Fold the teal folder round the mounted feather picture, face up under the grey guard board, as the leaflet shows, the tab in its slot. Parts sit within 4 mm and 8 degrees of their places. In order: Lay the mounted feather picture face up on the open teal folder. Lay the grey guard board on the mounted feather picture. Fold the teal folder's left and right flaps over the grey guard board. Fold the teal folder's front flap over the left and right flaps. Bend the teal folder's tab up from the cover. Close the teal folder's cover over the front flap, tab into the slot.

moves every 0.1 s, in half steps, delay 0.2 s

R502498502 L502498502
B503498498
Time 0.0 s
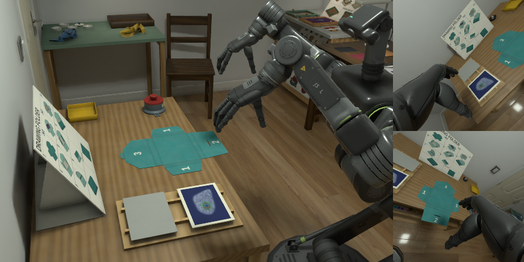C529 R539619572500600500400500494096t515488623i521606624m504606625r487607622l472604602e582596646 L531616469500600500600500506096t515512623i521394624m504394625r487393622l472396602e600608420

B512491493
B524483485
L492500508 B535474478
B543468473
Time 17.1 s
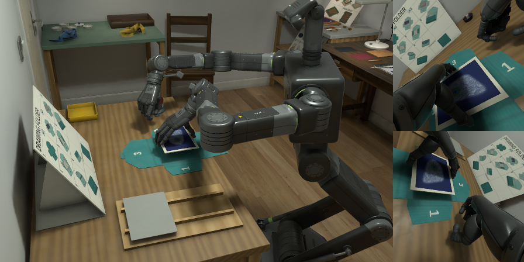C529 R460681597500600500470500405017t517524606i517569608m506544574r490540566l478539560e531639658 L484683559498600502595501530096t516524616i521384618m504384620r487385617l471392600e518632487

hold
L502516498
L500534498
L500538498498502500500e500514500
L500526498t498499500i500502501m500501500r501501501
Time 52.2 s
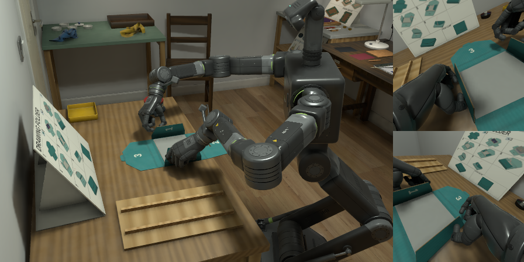C529 R467682570529591470434496425017t516524607i517569607m506544574r490540566l478539560e529644652 L490690532491595529595500532017t517476607i517430608m506456574r490460566l478461560e545636451

R511544477506502496500
R506530490506502496500t501500500 Lt500501500
R502514498504500496500 Li500501499
L502498502
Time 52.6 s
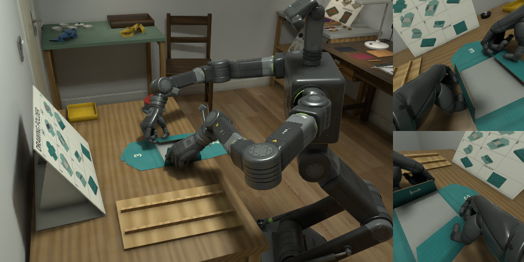C529 R469690563533591473434502425016t518525606i517569607m506544574r490540566l478539560e528647645 L490690532491595529595500532017t517476607i517430608m506456574r490460566l478461560e545636452

hold
Rt499499500
Li499500500
Rt499499501
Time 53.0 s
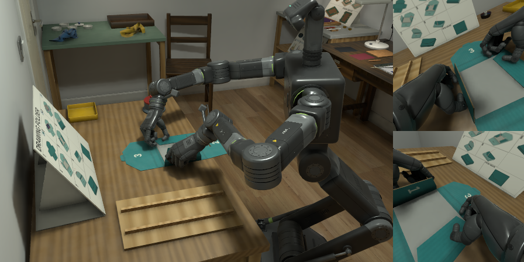C529 R469691563534590474434504425017t518525606i517569607m506544574r490540566l478539560e528647643 L490690532491595529595500532017t517476606i517431607m506456574r490460566l478461560e545636452

Rt499499501 Li499500501
hold
Lt500500501i499499501
Rt498499501 L494492494500506502500
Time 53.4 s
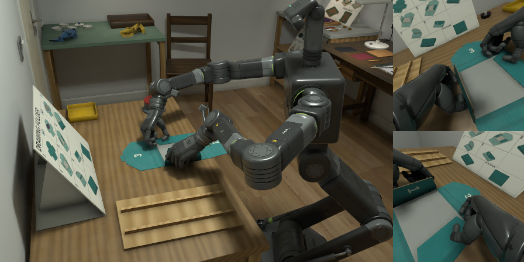C529 R469691563534590474434504425017t518525606i517569607m506544574r490540566l478539560e528647643 L491690532491595529595500532018t517476606i517431608m506456574r490460566l478461560e545636452

L479478479498518504500t500499500
L464466466500528504500
L454460466502536506500
L457464482504538506500i500500499
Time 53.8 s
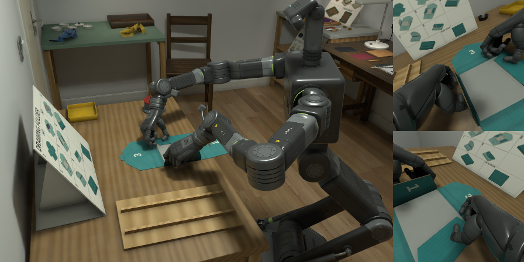C529 R469691563534590474434504425017t517524607i517569607m506544574r490540566l478539560e528647643 L487687529492595530598501522017t517476607i517430608m506456574r490460566l478461560e549634449

L466470506506540508500
L479478529510540506500
L484486547514538503500
Rt500499500 L485496557514532499500
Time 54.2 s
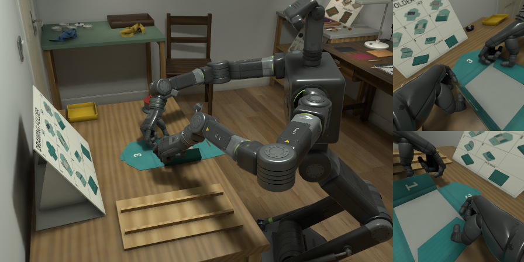C529 R469691563534590474434504425017t516524607i517569607m506544574r490540566l478539560e528647644 L480682529497593535600504496017t517475607i517430607m506456574r490460566l478461560e553633446

L481512561510520494500t501500500
L481526559506508492500e450508536
L484542551502502492500e454508534
L492544536500500494500
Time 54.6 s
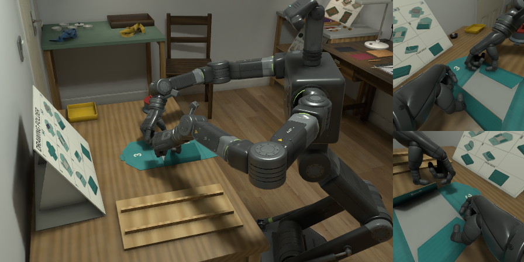C529 R469691563534590474434504425018t517524606i517569607m506544574r490540566l478539560e528647644 L477684540506591542598502481017t517476607i517430607m506456574r490460566l478461560e545634452

L497538520498498492500
Rt500500501 L499522512498498492500t500501500
hold
hold
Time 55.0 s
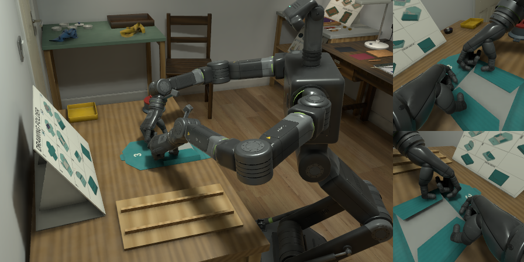C529 R469691563534590474434504425018t517524606i517569607m506544574r490540566l478539560e528647644 L475691544511590541598497482017t517475606i517430607m506456574r490460566l478461560e540636456

hold
R504500492500514500500 L498500508500490502500
R505500482500528500500 L495500514500480502500t500500501
R507500476500536502500 L493500520500472500500
